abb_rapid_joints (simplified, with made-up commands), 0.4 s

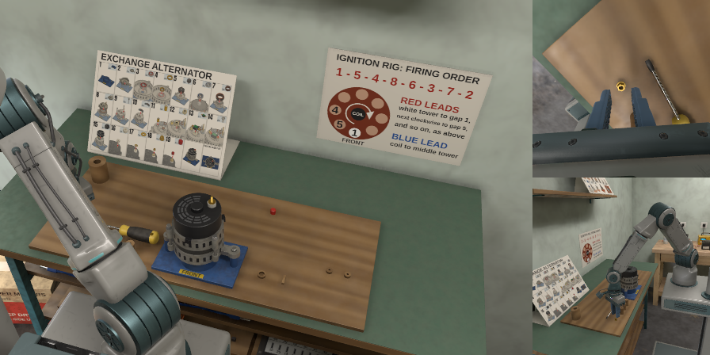R joints -67 42 -26 110 31 35 -40, 389 347 53, -1 0 -100, 87 -50 0, 26. Torso joints 590. Base. Camera -416 -314 1087, 73 17 -67, 26 -96 4
MoveAbsJ [-66.5,42.4,-25.7,110.4,31.5,34.5,-40.0], v10, fine, tool0;
g_MoveTo 25.7;
Set_torso [589.9];
Set_base [0.0,0.0,0.0];

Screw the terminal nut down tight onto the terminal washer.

MoveAbsJ [-66.2,42.6,-25.4,110.5,31.7,34.1,-40.1], v10, fine, tool0;
